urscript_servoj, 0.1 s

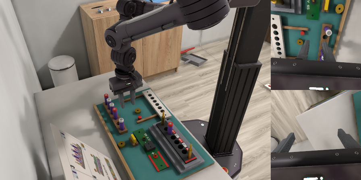R joints -2 -10 -2 106 -35 -107 35, 423 -134 161, 0 0 -100, 0 100 0, 110. L joints 81 46 -111 92 -62 -7 64, 461 246 132, -1 0 -100, 94 33 -1, 32. Torso joints 875. Base. Camera 487 922 717, -7 -79 -61, -99 11 -3
servoj([-0.0353, -0.1659, -0.0316, 1.8483, -0.6097, -1.8671, 0.6149]) # right
rq_move(0) # right
servoj([1.4059, 0.8062, -1.9444, 1.6075, -1.0843, -0.1289, 1.1253]) # left
rq_move(181) # left
set_torso([0.875])
set_base([0.000, 0.000, 0.0000])

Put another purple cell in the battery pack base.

servoj([-0.0345, -0.1661, -0.0321, 1.8474, -0.6095, -1.8675, 0.6152]) # right
servoj([1.3707, 0.6545, -1.9247, 1.4142, -1.0773, -0.0853, 1.1015]) # left
set_base([0.000, 0.000, -0.0005])
